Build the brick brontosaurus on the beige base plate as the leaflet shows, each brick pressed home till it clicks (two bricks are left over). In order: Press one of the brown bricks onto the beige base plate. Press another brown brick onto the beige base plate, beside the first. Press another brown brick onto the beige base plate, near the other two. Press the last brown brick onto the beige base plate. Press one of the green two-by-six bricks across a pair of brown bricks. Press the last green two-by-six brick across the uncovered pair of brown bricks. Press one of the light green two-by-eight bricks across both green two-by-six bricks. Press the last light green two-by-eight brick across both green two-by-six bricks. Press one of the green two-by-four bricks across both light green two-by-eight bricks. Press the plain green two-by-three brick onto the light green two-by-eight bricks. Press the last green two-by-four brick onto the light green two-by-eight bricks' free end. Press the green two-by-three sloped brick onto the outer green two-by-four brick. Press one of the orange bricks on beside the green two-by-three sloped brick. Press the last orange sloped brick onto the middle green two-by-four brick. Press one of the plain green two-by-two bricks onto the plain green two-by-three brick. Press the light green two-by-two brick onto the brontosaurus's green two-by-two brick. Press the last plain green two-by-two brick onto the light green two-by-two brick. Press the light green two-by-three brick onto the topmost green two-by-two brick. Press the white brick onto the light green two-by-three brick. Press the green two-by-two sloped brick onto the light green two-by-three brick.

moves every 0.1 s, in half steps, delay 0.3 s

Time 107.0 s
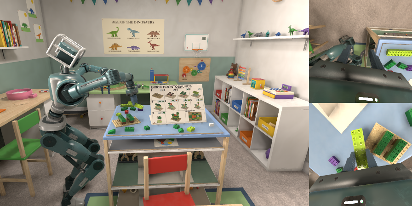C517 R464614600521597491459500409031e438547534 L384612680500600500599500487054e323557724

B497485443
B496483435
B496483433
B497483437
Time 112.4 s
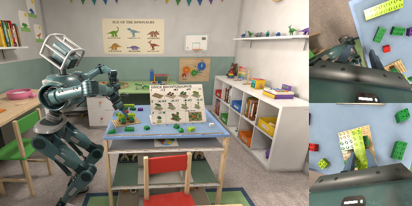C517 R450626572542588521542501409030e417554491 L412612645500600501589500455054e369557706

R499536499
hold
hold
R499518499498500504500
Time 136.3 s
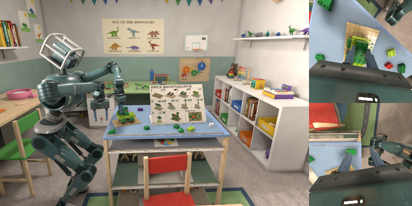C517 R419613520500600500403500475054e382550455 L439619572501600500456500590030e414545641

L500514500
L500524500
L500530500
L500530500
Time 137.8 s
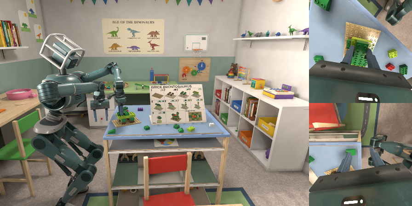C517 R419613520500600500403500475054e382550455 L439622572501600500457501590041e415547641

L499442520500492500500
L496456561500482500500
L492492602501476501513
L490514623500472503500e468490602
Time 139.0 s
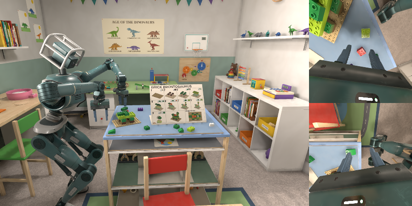C517 R419613520500600500403500475054e382550455 L435619617500600499426500567054e398543679

L492532569500482500500e463538542
L495520537e481520520
L501506513e497504503
Le501500499
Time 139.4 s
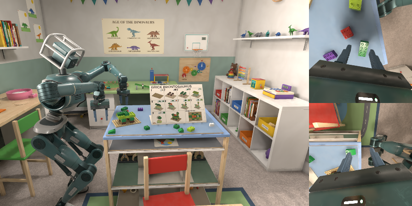C517 R419613520500600500403500475054e382550455 L433625640500600499414500552054e386550695

hold
L500502500
L500516500501500499500
L500532500e508518500
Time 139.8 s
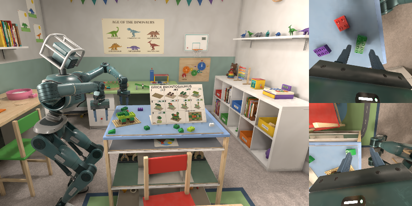C517 R419613520500600500403500475054e382550455 L433628645500600500412500548054e383553698

L500540500e508534506
L501538501
L501528501
L500518500
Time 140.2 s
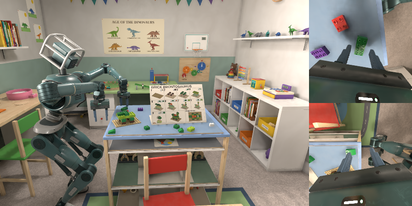C517 R419613520500600500403500475054e382550455 L433632645500600500412500548054e384554698

hold
hold
hold
L500500500500500500460
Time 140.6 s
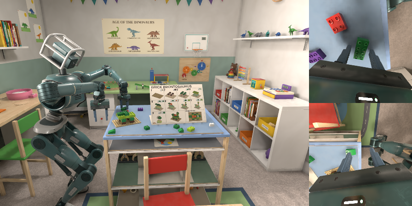C517 R419613520500600500403500475054e382550455 L433637645500600500412500548054e385559698

L500500500500500500460
L500500500500500500460
L500500500500500500460
L500500500500500500466
hold
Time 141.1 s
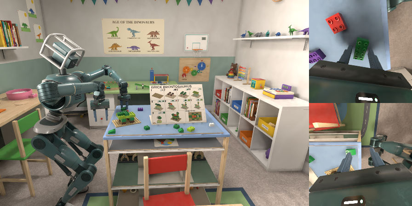C517 R419613520500600500403500475054e382550455 L433637645500600500412500548043e385559698

L500480500500502500500
L500442500500504500500
L502406496500510500500
L503388489500518500500
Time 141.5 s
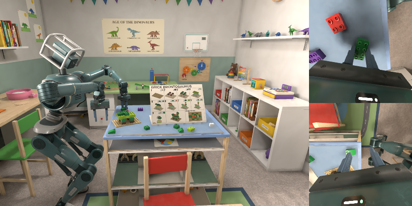C517 R419613520500600500403500475054e382550455 L433637645500600500412500548030e385559698

L514396465500522500500e511454476
L529420431500524500500e545452448
L543450402501526501500e570460425
L548472389500526500500e576470412
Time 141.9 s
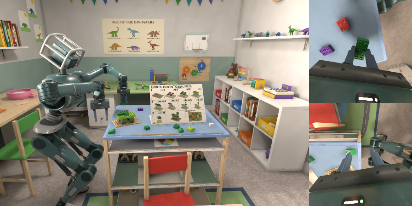C517 R419613520500600500403500475054e382550455 L433620644501600500416501555030e383554699

L549486385499524499500
L549494385499524499500
L551500383499526499500
L551504383499526499500
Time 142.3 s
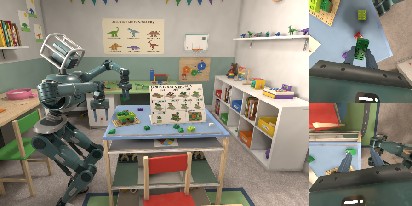C517 R419613520500600500403500475054e382550455 L441608626500600501428500569030e395545684

L549508385499524499500
L549514388499524499500
L538528411499520499500
L522548450500516497500
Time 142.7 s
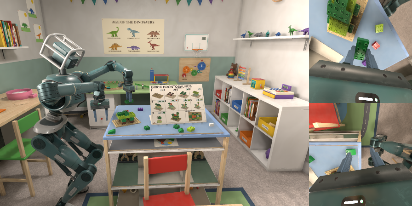C517 R419613520500600500403500475054e382550455 L452607601500600500442500581030e409545662

L511552482500510497500
L506534497
L501514501
L500504503
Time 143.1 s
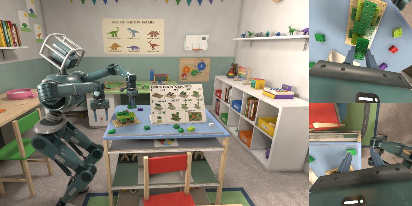C517 R419613519500600500403500475054e382550455 L459613583500600500455500589030e416551644

hold
hold
L500500500
L499502499
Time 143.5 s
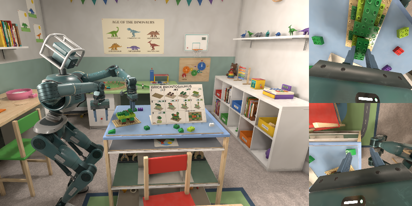C517 R419613520500600500403500475054e382550455 L460617582501600500456500590030e417553643

L494506497
L493508498
L494508500
L497508500499500501500
L500508500
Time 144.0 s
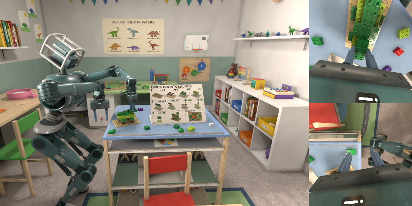C517 R419613520500600500403500475054e382550455 L459618582501600500456500590030e417553643

L500508500
L500508500
L499512499
L500520500
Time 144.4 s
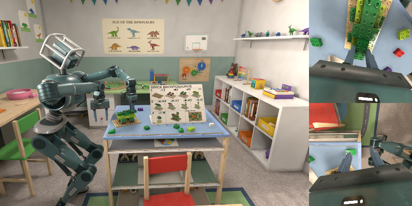C517 R419613520500600500403500475054e382550455 L459620582501600500456501590030e417554644

L500526500
L500532500
L500530500
hold
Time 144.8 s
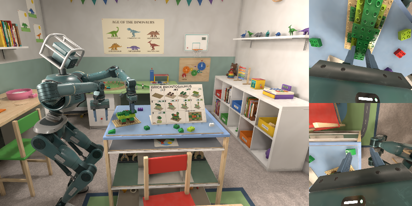C517 R419613520500600500403500475054e382550455 L459621582501600499456501590030e417555644

hold
L500516500
L500502500500500500511
L500500500
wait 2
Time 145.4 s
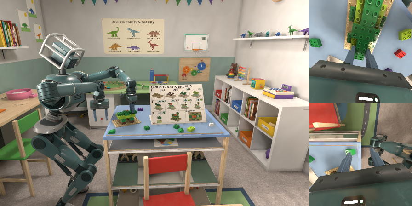C517 R419613520500600500403500475054e382550455 L459621582501600499456501590030e417555644

R501500501500504500500 L499492501
R510508508500528500500 L495466507
R518514516500554500500 L488442519
R524520521500574500500e533500519 L464452552500498500500e476458560
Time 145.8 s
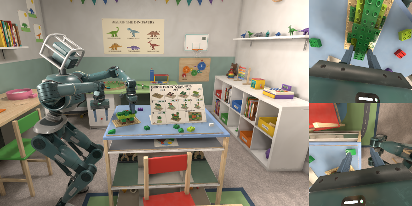C517 R419613520500600500403500475054e382550455 L459621582501600499456501590041e417555644

R526522522500584497500e536502522 L438476583500496500513
R526524525500588497500e534492526 L426492600
R527522524500590497500e533486530 L424496601500496503500
R527524524501590499500e533488530 L424500601
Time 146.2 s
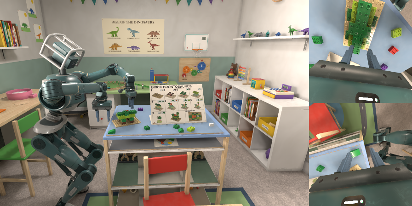C517 R422616522500600500400500509054e387549458 L455613587501600500456501590041e414549650

R526526522501588499500e531488531 L424500601501496501500
R526526522500588497500e533508524 L423500603501496501500
R524526521499584499500e533522519 L423502603501496501500
R519526518500570500500e526514517 L424502601501496501500
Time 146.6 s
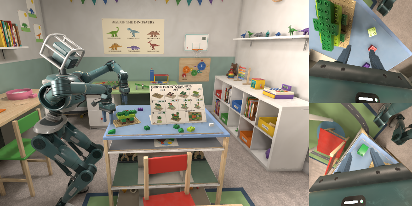C517 R428621527500600500426500568054e394547464 L439612608501600499453501589054e403545674

R515524513501552499500e518504516 L426504600501496501500
R507516507501530499500 L433506590
L444506575501498504500
L467504544
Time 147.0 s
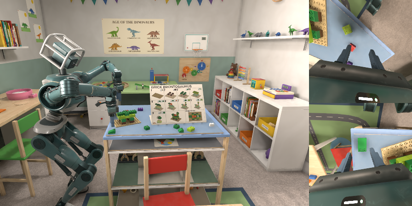C517 R433626531499600500477500597054e400549469 L423612629501600499451501587054e385548695

L488502516501498501500
hold
hold
R500516500500502500500
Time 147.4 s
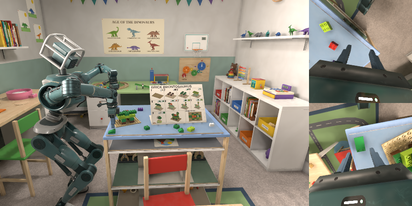C517 R434628533499600500490499600054e401549470 L412613645500600499449501586054e368556706

R499532501501504499500
R499540501
R499536501
R500528500e509526498
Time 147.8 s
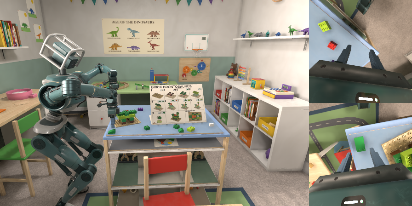C517 R434630532500600501490499600054e402550470 L412613645500600500449500586054e368556706

R500518500e505526493
R500510500
hold
hold
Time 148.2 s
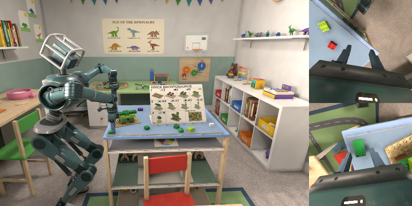C517 R434637533500600501492499600054e404554470 L412613645500600500449500586054e368556706

hold
R500498500500500500460
R500498500500500500460
R500500500500500500460
R500500500500500500460
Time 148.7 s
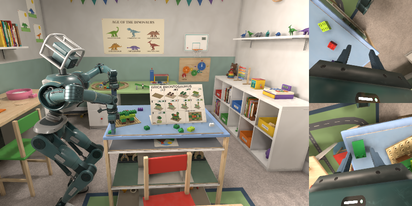C517 R434638532500600501492499600054e404556470 L412613645500600500449500586054e368556706

R500500500500500500467
hold
R500482500500496500500
R500450500500486500500
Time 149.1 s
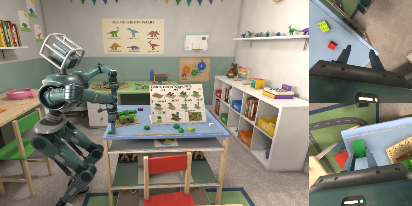C517 R434638532500600501492499600031e404556470 L412613645500600500449500586054e368556706

R503432503500464500500
R504438507499436501500
R510452517499418501500
R518464532499414501500e520484528
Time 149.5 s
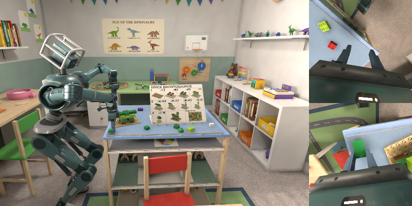C517 R434633532500600501487499599030e403554469 L412613645500600500449500586054e368556706

R524472541499412501500e528486540
R526476544499412501500e531490543
R526480547501412501500e531500540
R527482548501412501500e529498541
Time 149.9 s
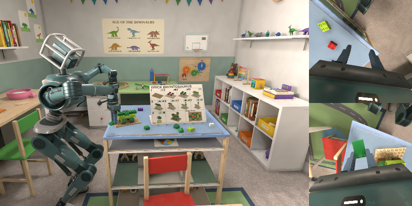C517 R436622536500600501438500579030e404551471 L412613645500600500449500586054e368556706

R526484547500412500500
R527484548500412500500
R529484547500412500500
R529484547500412500500
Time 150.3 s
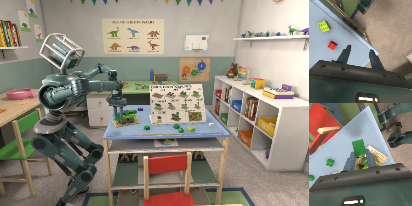C517 R442618546499600500403499526030e410550480 L412613645500600500449500586054e368556706

R527484548500410500500
R527486548501410501500e520504546
R527488548501412501500e519502548
R527488548501412499500
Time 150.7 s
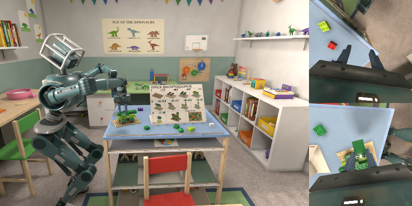C517 R448614556500600500407500462030e416551490 L412613645500600500449500586054e368556706

R527490548501412499500
R527490548500412500500
R527492551500412500500
R526494549500414500500
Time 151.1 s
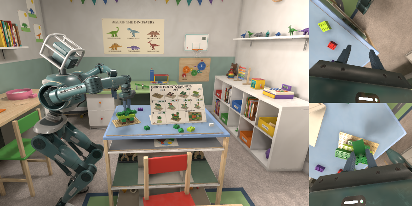C517 R454611566500600501449501414030e420552500 L412613645500600500449500586054e368556706

R525502542501424501500
R521512535500440500500
R514518525501460499500
R506516513501482499500
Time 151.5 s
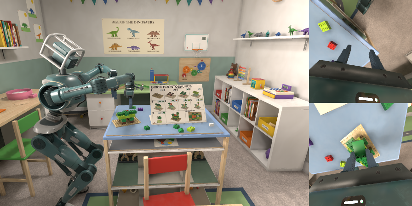C517 R460610576500600501511501401030e423555511 L412613645500600500449500586054e368556706

R501510501
R499504499500500500500
hold
R500500500
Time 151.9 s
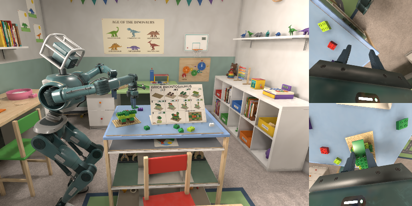C517 R463612582500600502541502409030e425558517 L412613645500600500449500586054e368556706

hold
R500504500
R499510501
R499514501499500501500
R499512501
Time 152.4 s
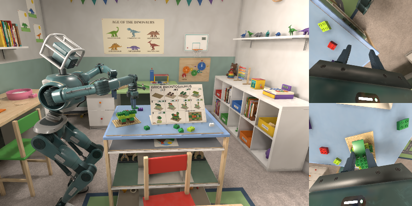C517 R463613581500600502541502409030e425559517 L412613645500600500449500586054e368556706

R500510500
R500510500
R500512500
R500516500
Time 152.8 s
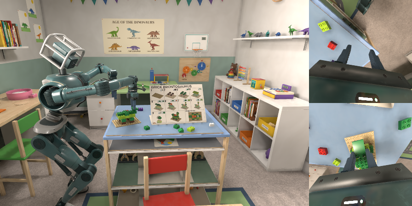C517 R463616582499600501541501409030e425560518 L412613645500600500449500586054e368556706

R500522500 L500502500
R500528500e500504500
R500530500
hold
